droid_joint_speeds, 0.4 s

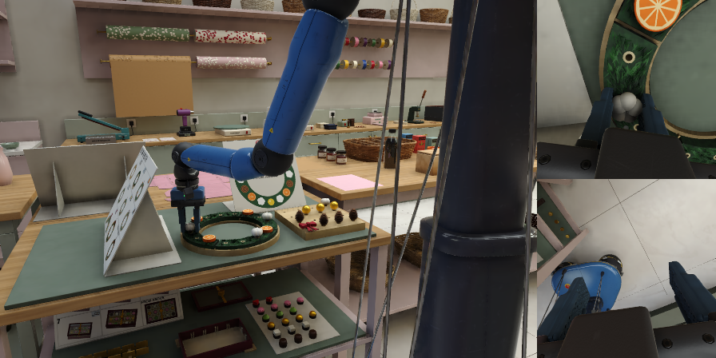R joints 23 29 84 0 -113 -23, 554 -414 210, 0 0 -100, 0 -100 0, 94. L joints 47 18 74 0 -92 -49, 393 555 58, 0 0 -100, -2 -100 0, 31. Torso joints 831. Base. Camera -683 404 466, 97 -8 -24, -9 -100 -1

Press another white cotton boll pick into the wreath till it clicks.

[-0.02, 0.01, -0.01, -0.01, 0.00, 0.02, 0.00, 0.00, 0.04, -0.16, 0.00, 0.11, 0.00, 0.98, -0.001, 0.000, 0.000, 0.000]
